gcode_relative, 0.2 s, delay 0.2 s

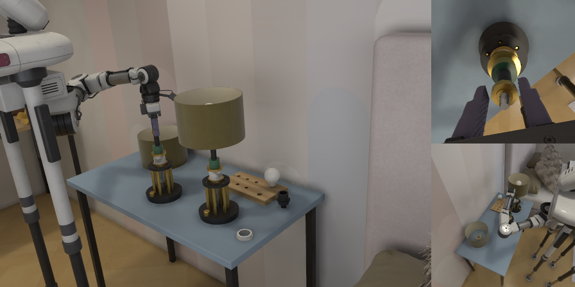R 571 -76 281, 0 0 -100, -52 -86 0, 37. Base. Camera -366 -1367 802, 65 67 -35, 69 -72 -8

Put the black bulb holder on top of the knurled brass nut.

G91 G1 X5.0 Y-0.6 Z29.1 A-1.1 B-4.3 C0.0 S57.9
